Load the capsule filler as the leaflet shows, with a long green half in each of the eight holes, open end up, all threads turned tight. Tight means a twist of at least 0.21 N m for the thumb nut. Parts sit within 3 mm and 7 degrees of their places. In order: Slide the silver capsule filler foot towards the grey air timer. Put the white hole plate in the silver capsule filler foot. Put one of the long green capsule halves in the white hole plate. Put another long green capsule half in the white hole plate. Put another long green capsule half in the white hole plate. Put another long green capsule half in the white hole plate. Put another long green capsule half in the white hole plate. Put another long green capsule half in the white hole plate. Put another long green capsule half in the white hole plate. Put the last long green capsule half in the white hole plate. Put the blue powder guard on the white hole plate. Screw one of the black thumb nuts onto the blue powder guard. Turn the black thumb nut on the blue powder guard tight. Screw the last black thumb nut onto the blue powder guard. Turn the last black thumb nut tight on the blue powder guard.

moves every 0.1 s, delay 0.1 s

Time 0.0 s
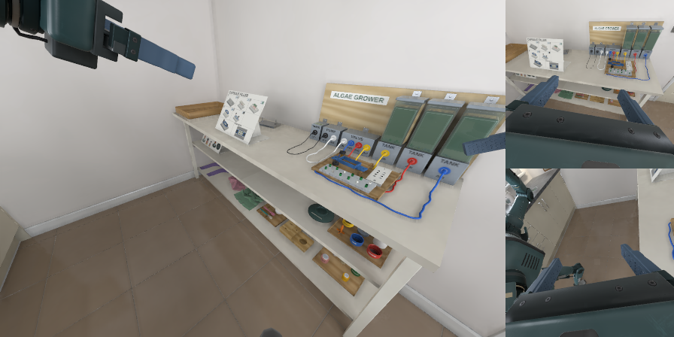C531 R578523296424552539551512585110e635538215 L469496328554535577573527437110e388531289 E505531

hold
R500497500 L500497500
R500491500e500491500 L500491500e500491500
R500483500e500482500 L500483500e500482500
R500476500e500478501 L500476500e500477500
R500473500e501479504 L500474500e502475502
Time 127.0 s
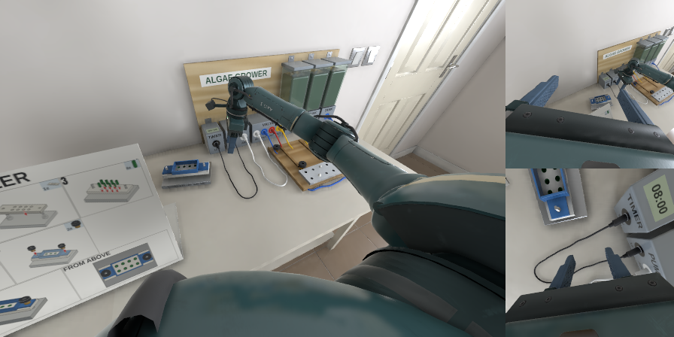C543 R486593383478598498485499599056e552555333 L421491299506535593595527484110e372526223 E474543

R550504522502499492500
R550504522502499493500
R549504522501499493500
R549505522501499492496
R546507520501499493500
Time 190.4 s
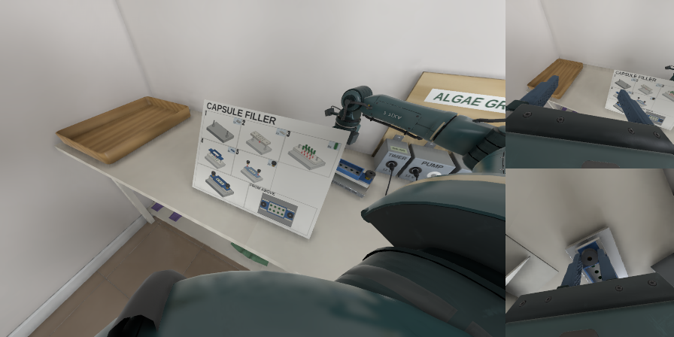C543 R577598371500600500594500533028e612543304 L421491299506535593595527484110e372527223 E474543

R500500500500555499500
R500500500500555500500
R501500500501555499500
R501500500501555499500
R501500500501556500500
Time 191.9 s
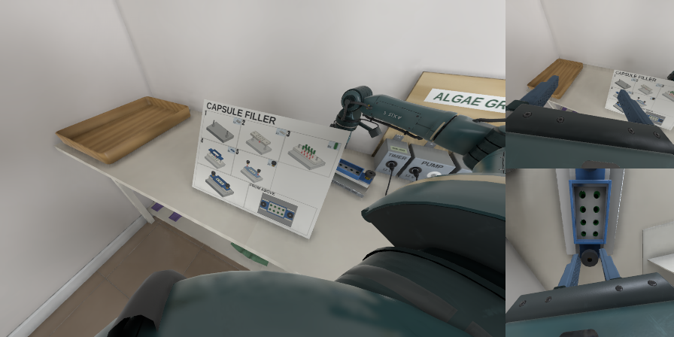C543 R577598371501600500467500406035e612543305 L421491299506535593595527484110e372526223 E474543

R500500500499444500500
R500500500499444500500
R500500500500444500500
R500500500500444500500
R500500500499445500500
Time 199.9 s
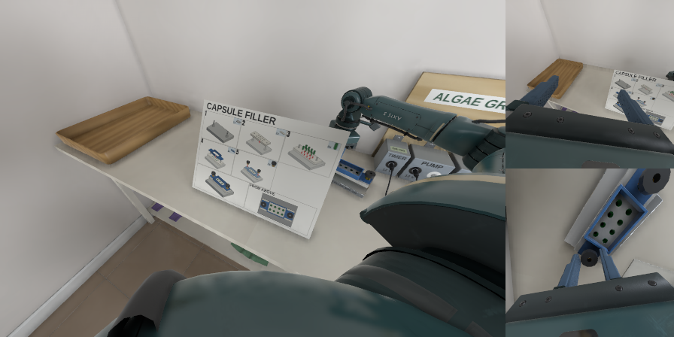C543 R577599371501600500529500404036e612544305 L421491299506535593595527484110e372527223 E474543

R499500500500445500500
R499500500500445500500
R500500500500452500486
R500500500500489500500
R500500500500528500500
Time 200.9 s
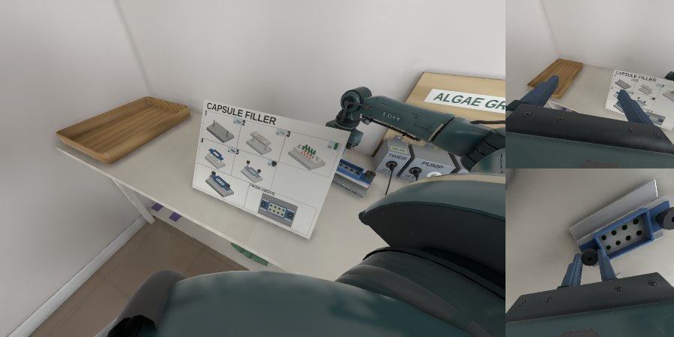C543 R577599371500600500535500406028e612544305 L421491299506535593595527484110e372527223 E474543

R501500500500547499492e500497501
R501500500500529500500
R501500500500512500500
hold
hold
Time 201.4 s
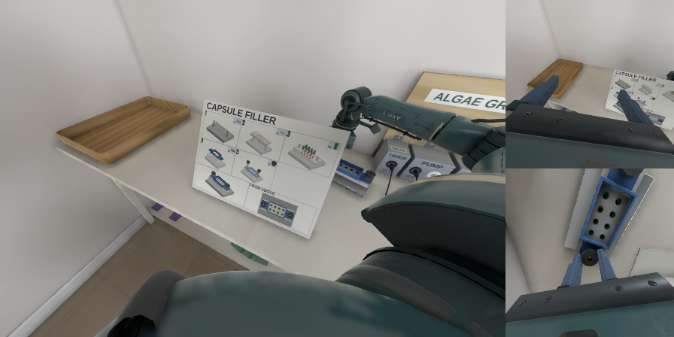C543 R577599371501600500483500401028e612543305 L421491299506535593595527484110e372527223 E474543

R500500500500502500516
hold
hold
R500500500
R500498500
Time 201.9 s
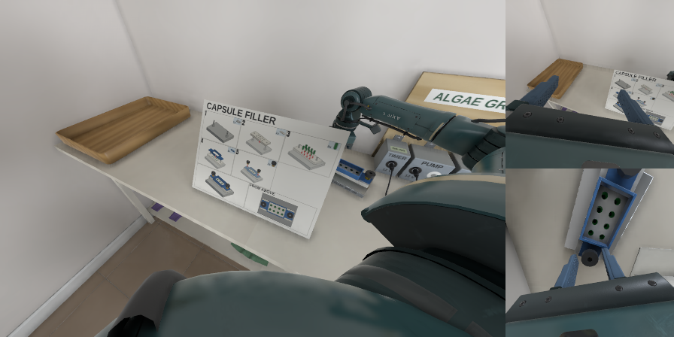C543 R577599371501600500481500402044e612543305 L421491299506535593595527484110e372527223 E474543

R500491499
R501484499501499500503
R503483498502493499500
R506487497504485497508
R509492495507476496500
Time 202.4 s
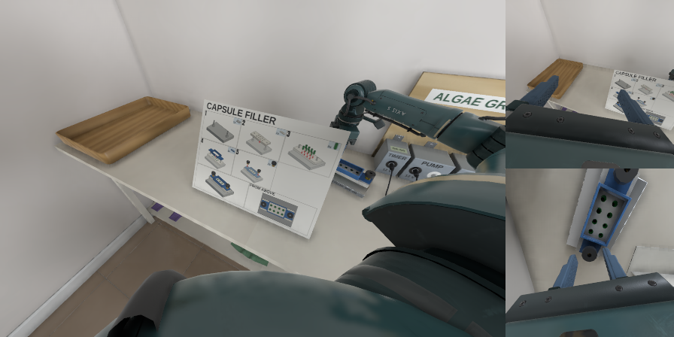C543 R578593370502600503489503401051e614541303 L421491299506535593595527484110e372527223 E474543

R510497493508471496505
R511499492509469496500
R511499492509469496506
R511499492509468496500
R510499492509468495504
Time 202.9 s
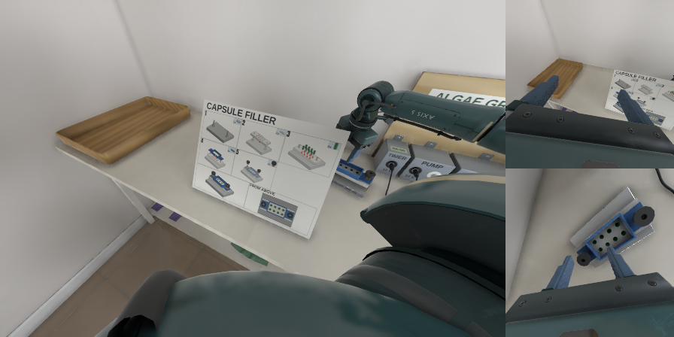C543 R584591366504598521543517411064e621533289 L421491299506535593595527484110e372527223 E474543

R510498492509469495500e509484473
R510499492508469496503e509487471
R509499492508468496500
R509499492509468496500
R509499491509468496500
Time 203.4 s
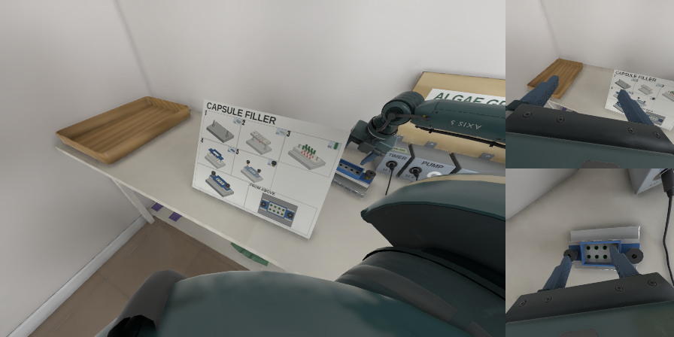C543 R589591362495593537586523455071e625524275 L421491299506535593595527484110e372527223 E474543

R509499491509469495500
R508500491509469495500
R508500490509468495500e503501477
R509500490509468496500e503507479
R509500490509468496500e503510481
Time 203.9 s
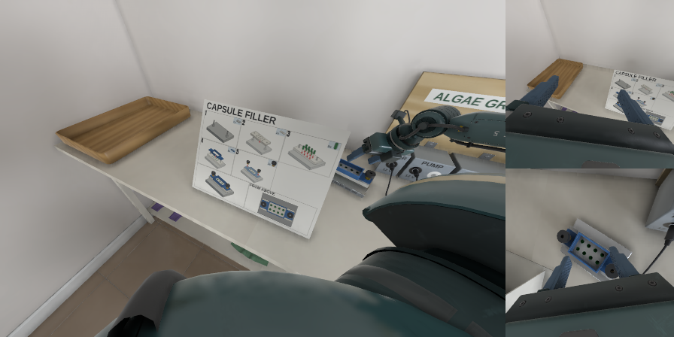C543 R594590356478587545597517515071e626523262 L421491299506535593595527484110e372527223 E474543

R509500490509468495500e503513484
R508500489509469495500
R507502490508472495500
R506505493506476496500
R504510496503486498500
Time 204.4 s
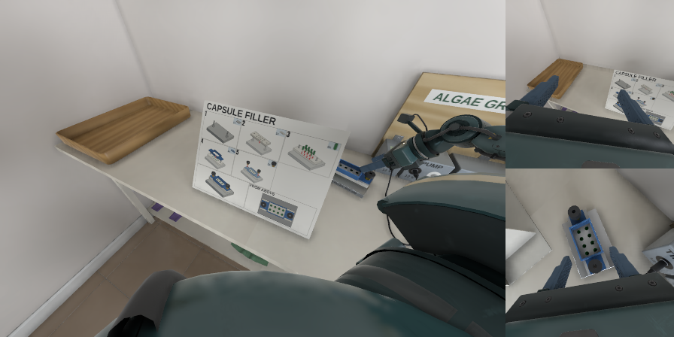C543 R598592351461582542575503566071e627530256 L421491299506535593595527484110e372527223 E474543

R502514498501495499500
R501510499
hold
hold
hold
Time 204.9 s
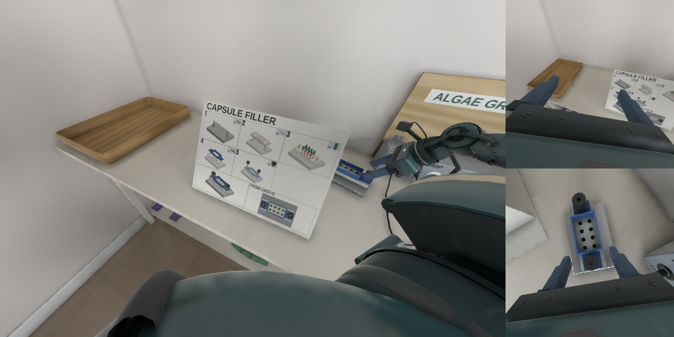C543 R599596350459582540570500572071e628531257 L421491299506535593595527484110e372527223 E474543

hold
R500509499500500500497
R500518499500500500495
R501520499
R501518499e500505504
R501515499e500505504
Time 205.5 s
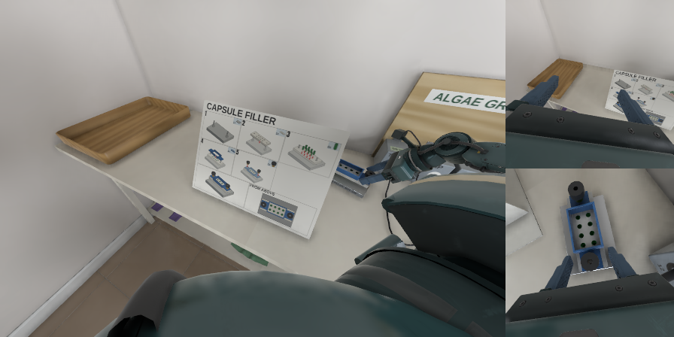C543 R599603350459582540570500572066e628532258 L421491299506535593595527484110e372526223 E474543

R501513499e500504504
R500508500e500501503
R500503500e500501502
Re500500501
R500500500500500499460
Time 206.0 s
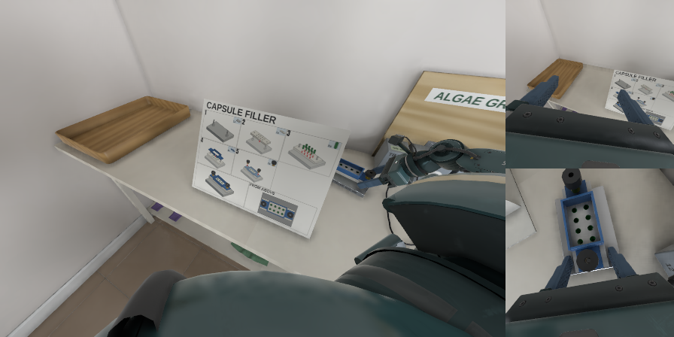C543 R599607349459582540570500572066e628532259 L421490299506535593595527484110e372526223 E474543

R500500500500500499460
R500499500500500500460
R499499499500500501490
R499499499500500501490
R499499499500500501490
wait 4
R497499503500499501500
R494499507
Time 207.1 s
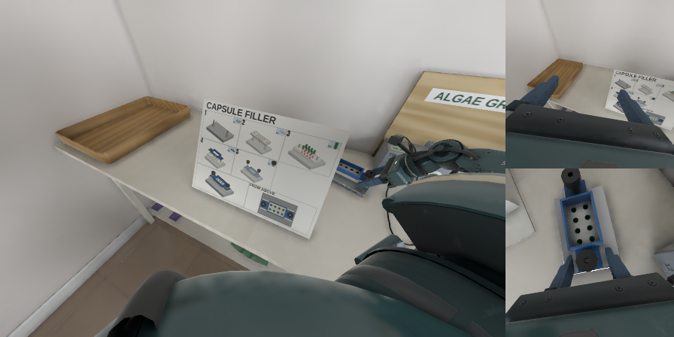C543 R599607350460582540570500572055e628532260 L421491299506535593595527484110e372526223 E474543

R491499510
R489499514
R487499516500498501500
R487499515
R485500517500498501500
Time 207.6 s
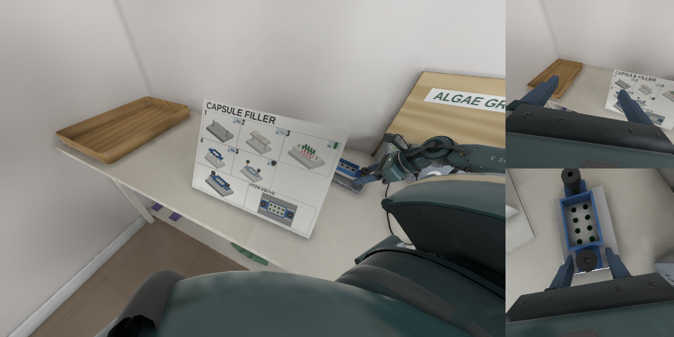C543 R596607354459582539569500573055e627533265 L421490299506535593595527484110e371526224 E474543

R482500521500497501500
R481500523500497501500
R480500523500497501500
R480500523500496501500
R478500524500495501500
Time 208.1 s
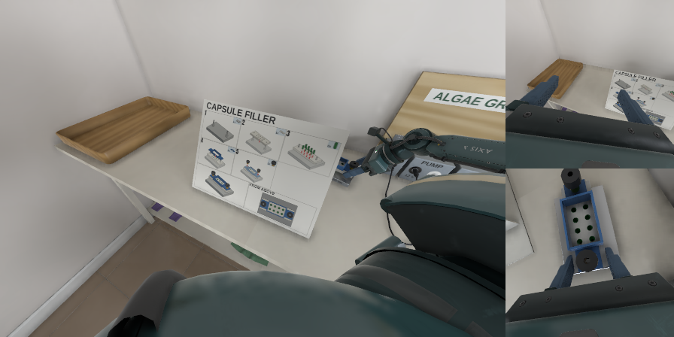C543 R589607364457583537565500576055e626534276 L421490299506535594595527484110e371526224 E474543

R477500525500495501500
R477500524500496501500
R477500524500496501500
R477500524500495502500
R477500524501495502500
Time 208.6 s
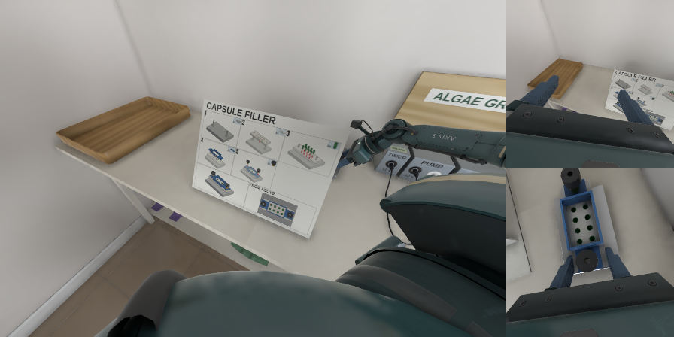C543 R581607375455583533559500581055e621537289 L421490299506535594595527484110e371526224 E474543

R476500523500495502500
R475500523500494502500
R475500524500494502500
R475500523500494502500
R475500522500495502500
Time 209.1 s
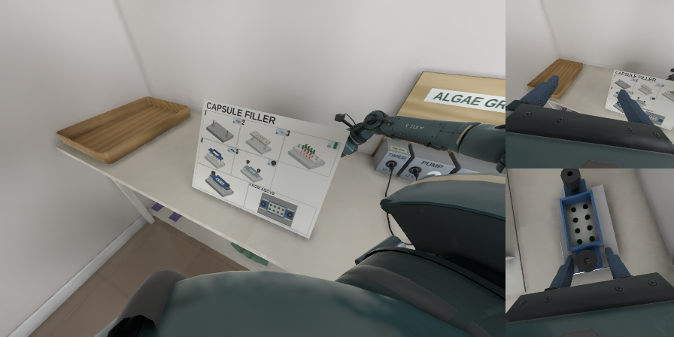C543 R572606386452583529551500586055e615540301 L421490299506535593595527484110e371526224 E474543

R474501522500494502500e481502526
R474501522500494502500
R474501521500494502500
R475501520500494502500
R476501519500495502500
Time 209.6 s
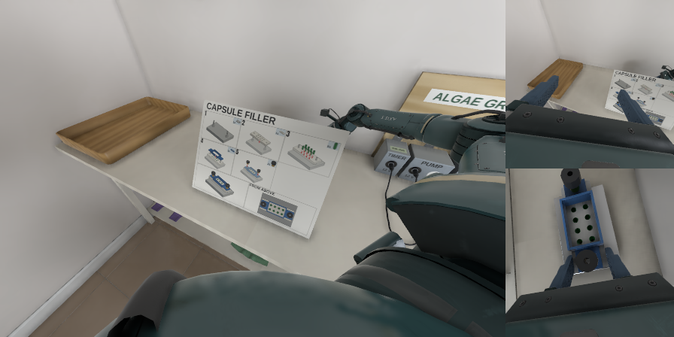C543 R563607396450583524543499590055e605541313 L421491299506535594595527484110e371527224 E474543

R476501518500495502500
R477501516500495502500
R478501515500495502500
R481501513500496502500
R482501511500497502500
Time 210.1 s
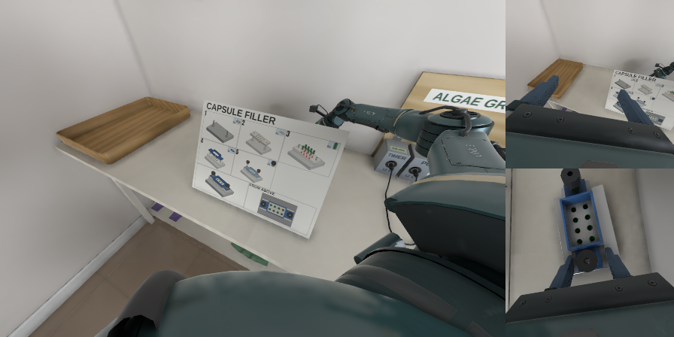C543 R556606403448583520536499593055e596544321 L421491299506535593595527484110e371527224 E474543

R483501510500497502500
R483501509500497502500
R486502507
hold
hold
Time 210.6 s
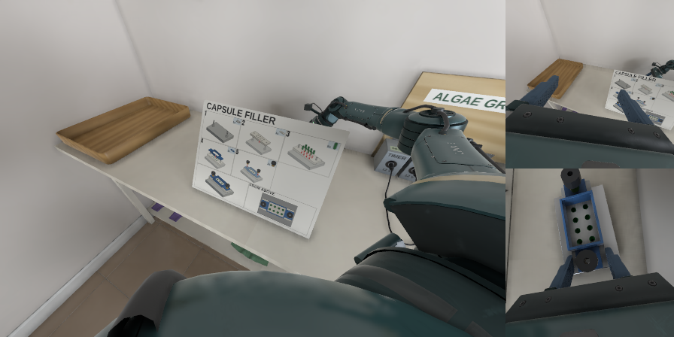C543 R553606406448583519533499594055e591545324 L421491299506535594595527484110e371527224 E474543

hold
R495501502500500501500
R499500500500500500517
R500500500
hold
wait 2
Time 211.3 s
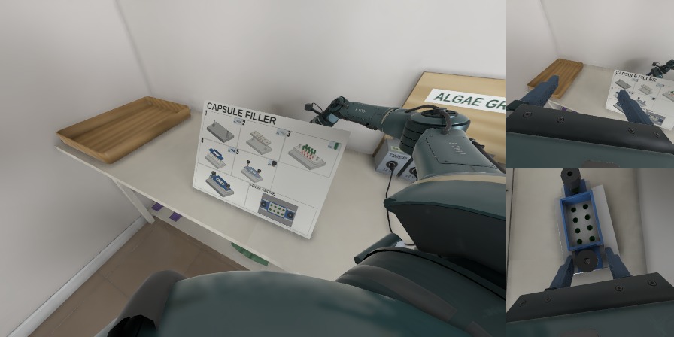C543 R553606405448583519533499594055e592544323 L421491299506535593595527484110e372527223 E474543

hold
hold
hold
R501499500
R501492500
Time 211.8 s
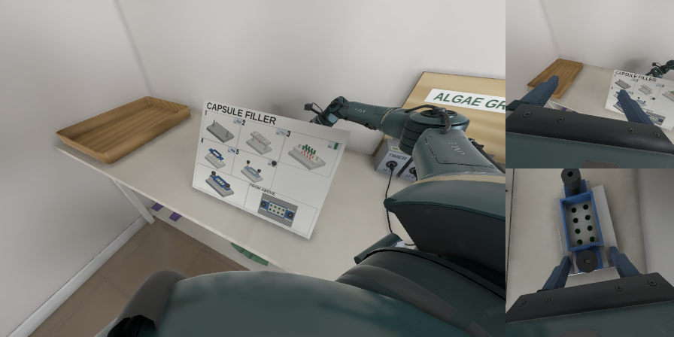C543 R553606405447583519533499595072e592544323 L421491299506535593595527484110e372527223 E474543

R502484500
R502477500
R502474499
R504473495500501500500
R507473491500503499500
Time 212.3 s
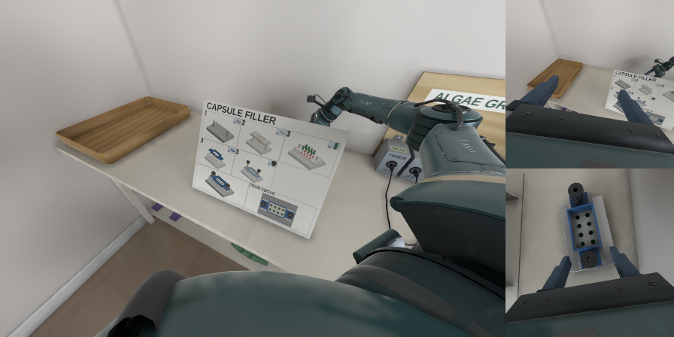C543 R554596405447583519533499594072e596540321 L421491299506535593595527484110e372527223 E474543

R511475483499507499500
R514477476499511499500
R516478473499512499500
R516479474499511499500
R512484480499508499500
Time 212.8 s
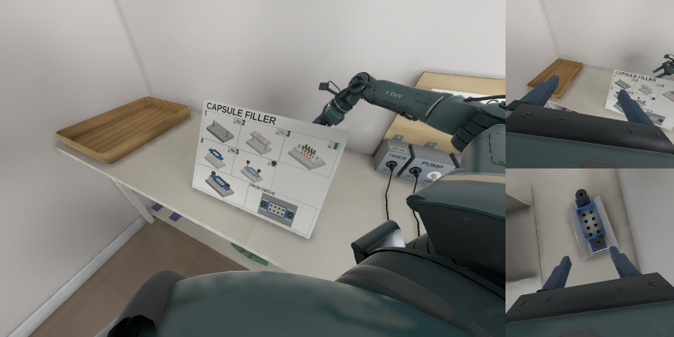C543 R561583393453584526548500588072e611536307 L421491299506535593595527484110e372527223 E474543

R508490486499506499500
R504495493
hold
hold
hold
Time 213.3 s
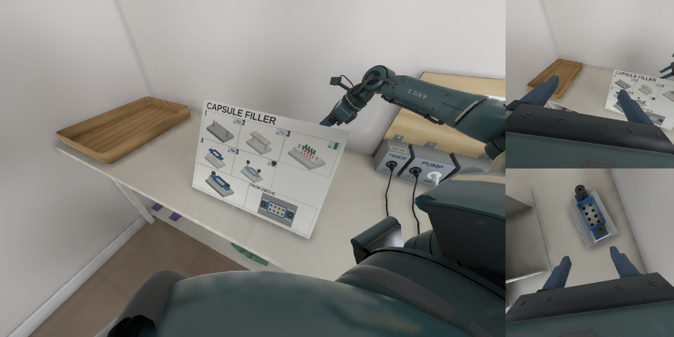C543 R564579388456585529555500584072e614536302 L421491299506535593595527484110e372527223 E474543

hold
hold
hold
hold
hold
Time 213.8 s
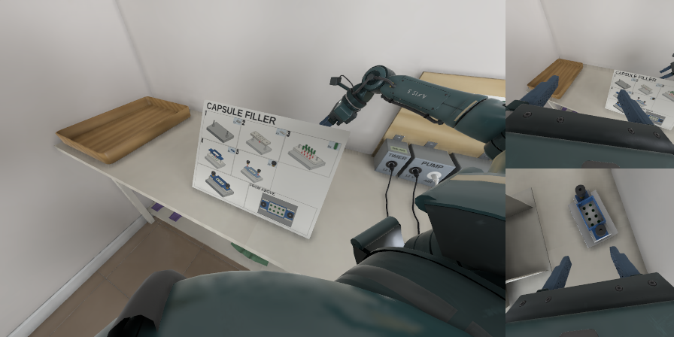C543 R564579388456585529555500584072e614536302 L421491299506535593595527484110e372527223 E474543

hold
hold
hold
hold
hold
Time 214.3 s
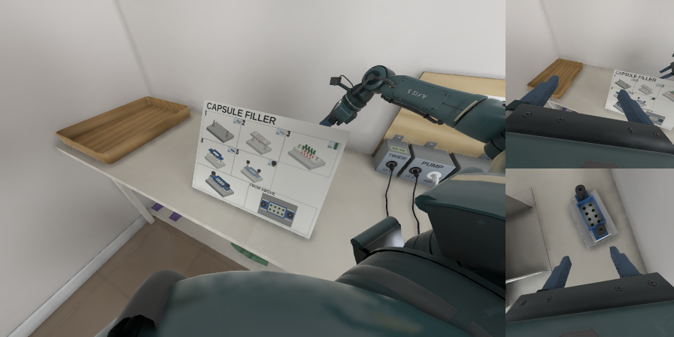C543 R564579388456585529555500584072e614536302 L421491299506535593595527484110e372527223 E474543

done
